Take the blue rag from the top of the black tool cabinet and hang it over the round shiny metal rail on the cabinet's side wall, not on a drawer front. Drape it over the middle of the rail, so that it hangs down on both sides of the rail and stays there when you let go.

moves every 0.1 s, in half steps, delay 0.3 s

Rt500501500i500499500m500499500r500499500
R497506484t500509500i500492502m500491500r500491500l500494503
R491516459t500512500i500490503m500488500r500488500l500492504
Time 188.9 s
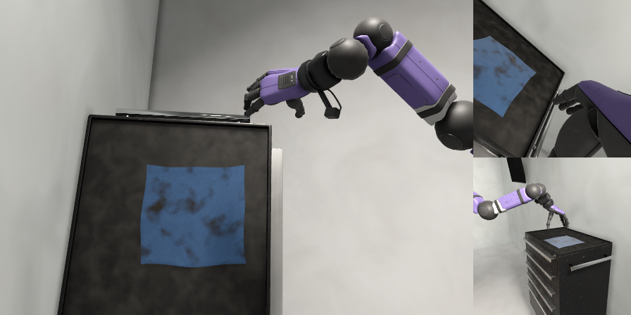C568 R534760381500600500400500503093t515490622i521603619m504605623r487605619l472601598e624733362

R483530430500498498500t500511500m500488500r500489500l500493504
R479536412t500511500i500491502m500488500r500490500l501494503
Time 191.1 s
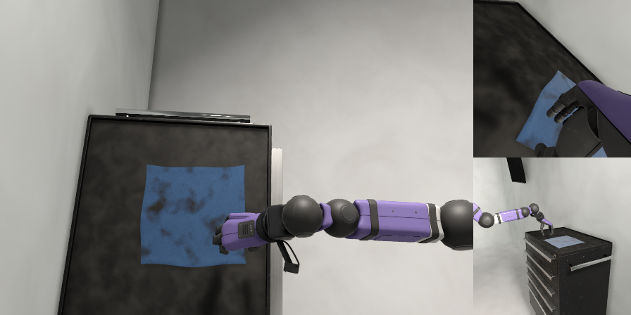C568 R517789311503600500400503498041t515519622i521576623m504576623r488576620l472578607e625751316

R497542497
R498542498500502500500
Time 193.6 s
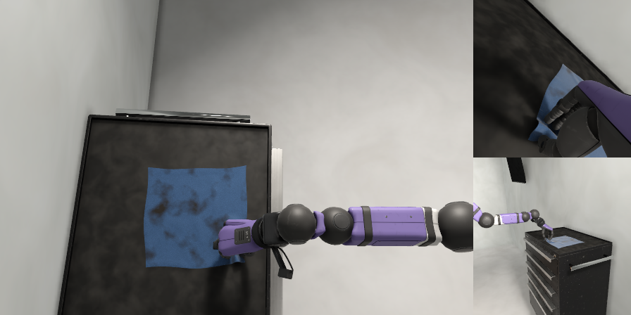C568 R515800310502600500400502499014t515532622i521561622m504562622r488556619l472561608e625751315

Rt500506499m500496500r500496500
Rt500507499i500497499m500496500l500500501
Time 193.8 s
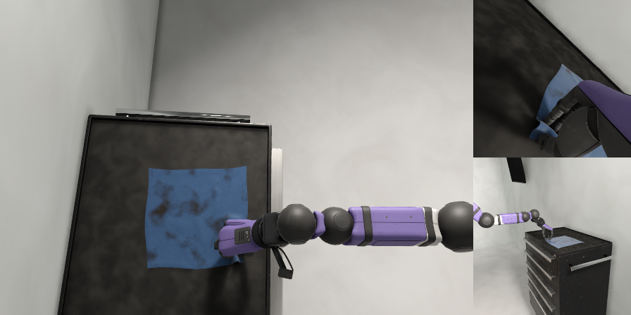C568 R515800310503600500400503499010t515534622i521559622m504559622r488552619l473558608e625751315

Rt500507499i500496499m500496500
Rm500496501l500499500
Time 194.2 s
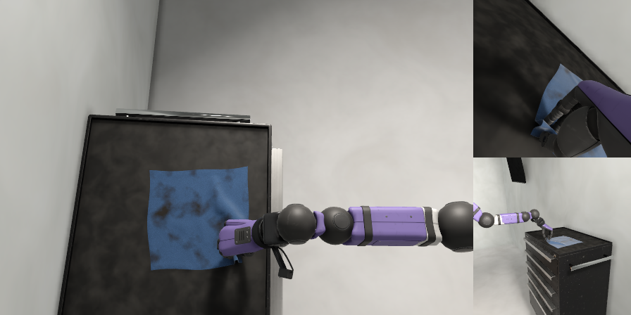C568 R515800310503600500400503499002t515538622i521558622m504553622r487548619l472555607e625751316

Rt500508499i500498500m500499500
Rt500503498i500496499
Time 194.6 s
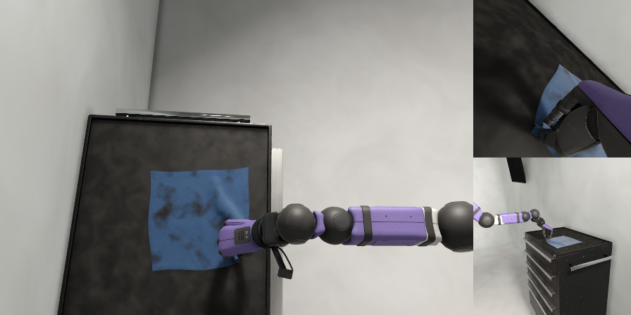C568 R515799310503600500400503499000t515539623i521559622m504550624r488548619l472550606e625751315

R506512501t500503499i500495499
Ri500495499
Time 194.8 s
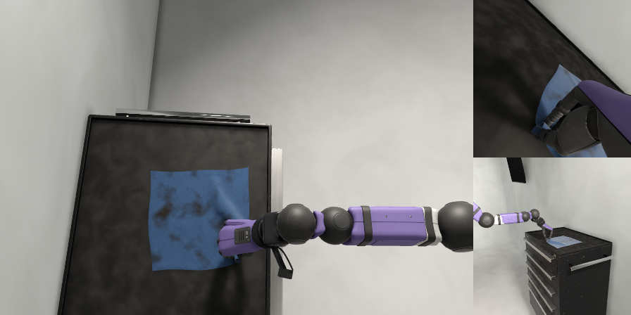C568 R515799310503600500400503499000t515539623i521556621m504550624r488548619l472550606e625751315

Rt500502499i500495498
Rt501514494i499493497m500496498
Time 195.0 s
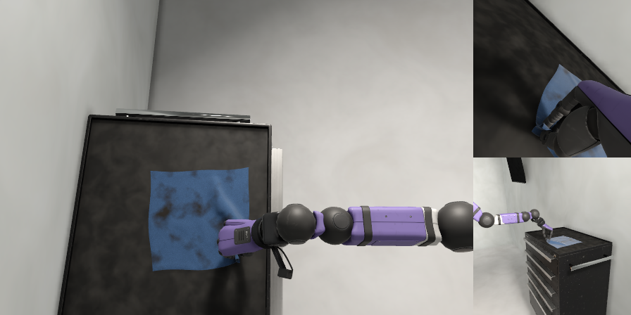C568 R515800310503600500400503499000t515539623i522553621m504550623r488548619l472550606e625751315

Rt503527487i498487495m501492497
Rt505536479i498482492m501490495
R504500501
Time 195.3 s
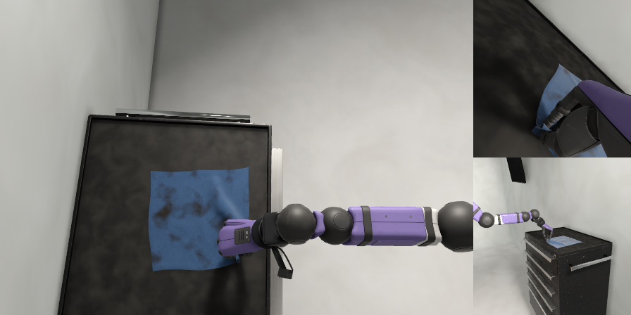C568 R515800310503600500400503499000t515539622i522553620m504550623r488548619l472550606e625751315

R503484503
R497458507i499481491
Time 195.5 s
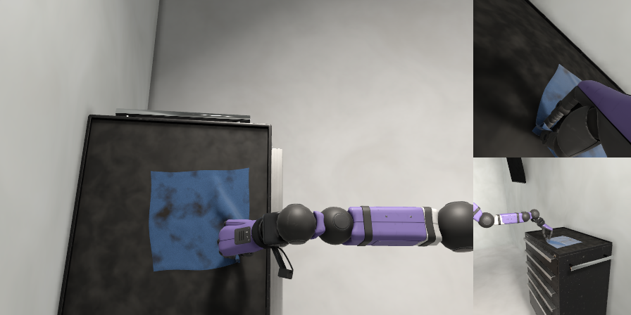C568 R515800310503600500400503499000t515539622i520553620m504549623r488548619l472550606e625751315

R492432512501500504500t506535479
R492420518501502506500m503491495
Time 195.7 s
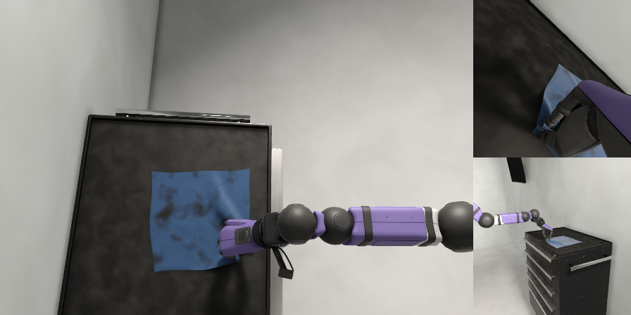C568 R516799310504600500400504499000t515541622i521553621m502548622r488548619l472550606e625751316

R492414528500506510500
R486408538499508516500
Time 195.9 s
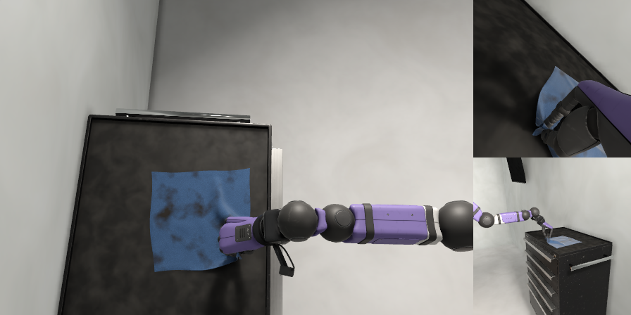C568 R515792312503600500400503499000t515542622i521554621m502548622r488548619l472550606e624750316

R485404544500508518500
R486406548500510520500
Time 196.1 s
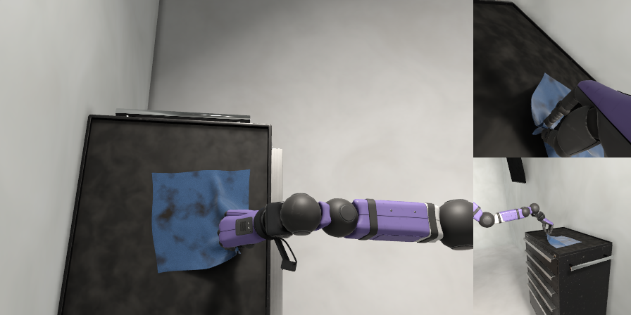C568 R514784314499600500400499501000t515542622i521554621m502548622r488548619l472550606e624750317

R484404548502510520500
R482410551502510520500
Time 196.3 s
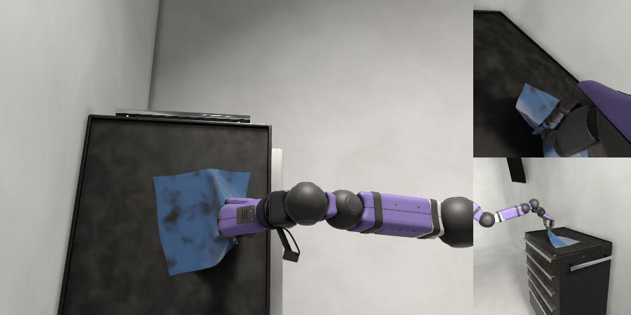C568 R512774319493600500400493504000t515542622i521554621m502548622r488548619l472550606e624750318

R478412558502510520500
R477420564502512518500
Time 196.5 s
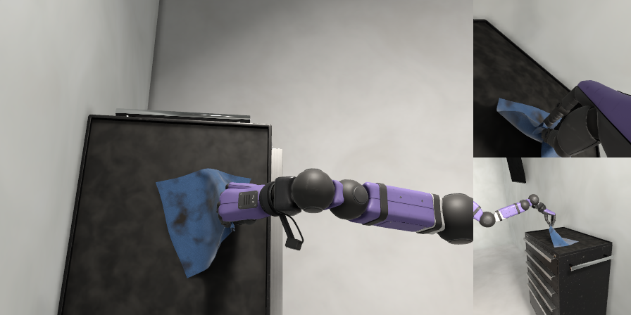C568 R511764323486599501401485507000t515542622i521554621m502548622r488548619l472550606e623749320

R474424569504512518500
R471426572504514518500
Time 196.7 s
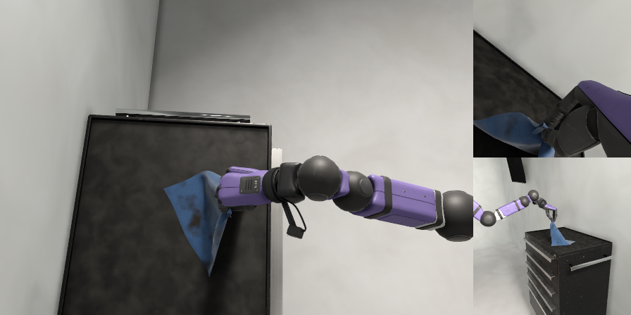C568 R508755329479598503403479510000t515542622i521554621m502548622r488548619l472550606e622748321

R471428574504514518500
R471430576504514518500
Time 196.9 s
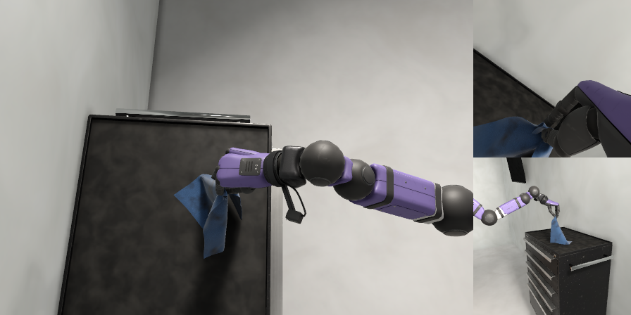C568 R506747336473596505405473514000t515542622i521554621m502548622r488548619l472550606e619745323

R473430575504514518500
R478438578504514518500
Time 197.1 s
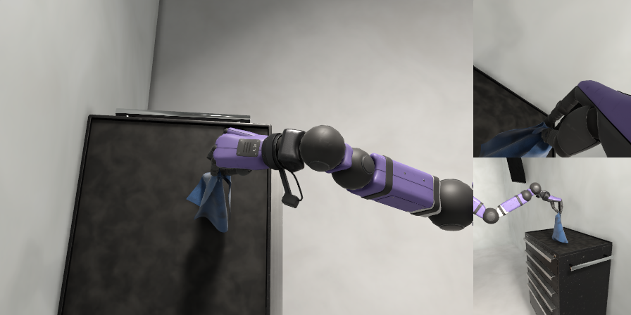C568 R503740344467594507408467519000t515542622i521554621m502548622r488548619l472550606e617742326

R485454583503514516500
R498476593503514514500
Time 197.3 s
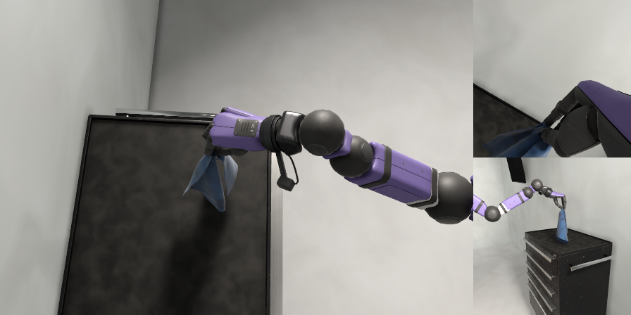C568 R500733352462592510411461522000t515542622i521554621m502548622r488548619l472550606e615739328

R507492599504512509500
R514502601504512509500
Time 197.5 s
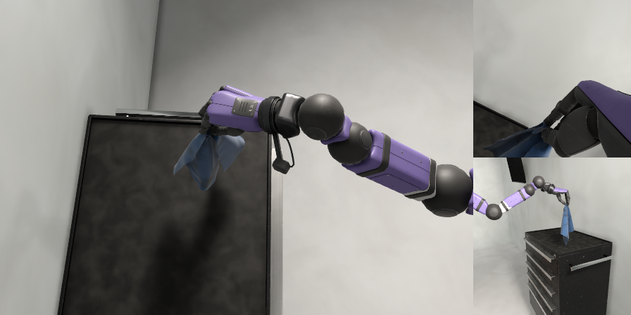C568 R498727360458590513414456526000t515542622i521554621m502548622r488548619l472550606e614737332

R517508605504514509500
R518516602502514508500
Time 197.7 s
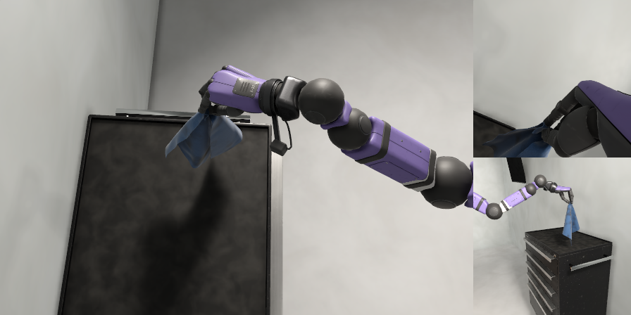C568 R498726370455588516417452529000t515542622i521554621m502548622r488548619l472550606e614736336

R517520599502512508500
R517526590503510505500
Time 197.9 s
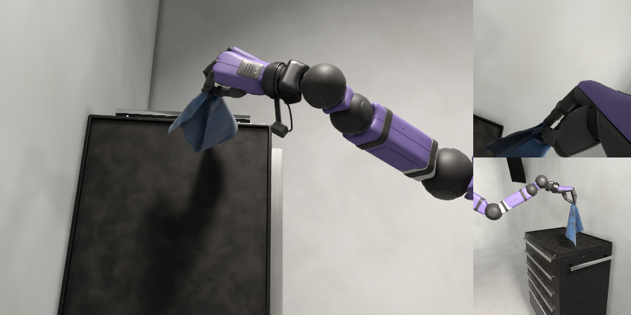C568 R500727381453586519420449533000t515542622i521554621m502548622r488548619l472550606e616737340

R517534580503508505500
R514532565503508503500
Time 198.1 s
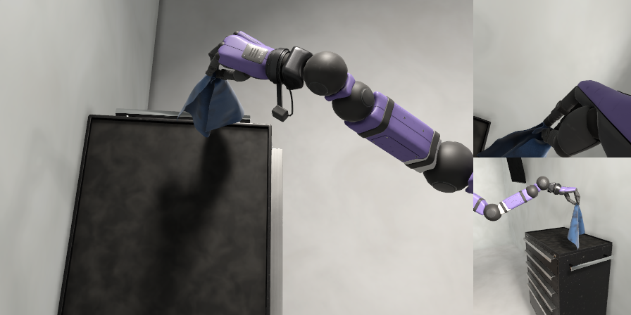C568 R502728391452585522423447536000t515542622i521554621m502548622r488548619l472550606e618737344

R510526547501506504500
R504514526
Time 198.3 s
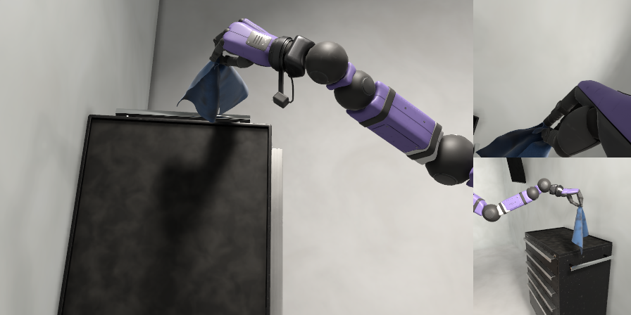C568 R504732399451584524425446537000t515542622i521554621m502548622r488548619l472550606e620738347

hold
R500500502
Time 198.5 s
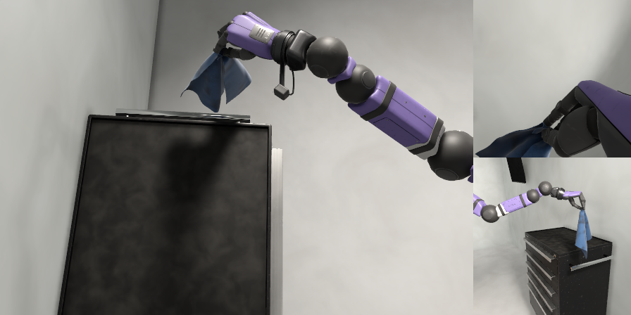C568 R505734405451583526426445539000t515542622i521554621m502548622r488548619l472550606e621738349

hold
hold
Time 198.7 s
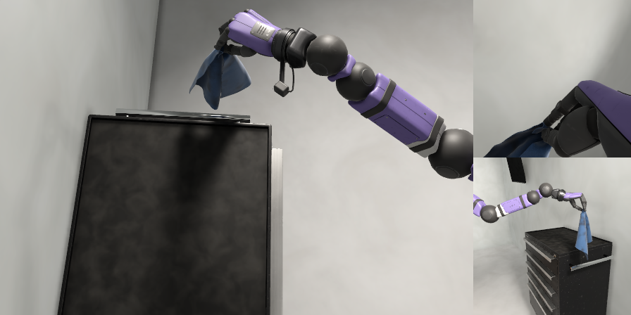C568 R505735406451583526427444539000t515542622i521554621m502548622r488548619l472550606e622739350

hold
hold
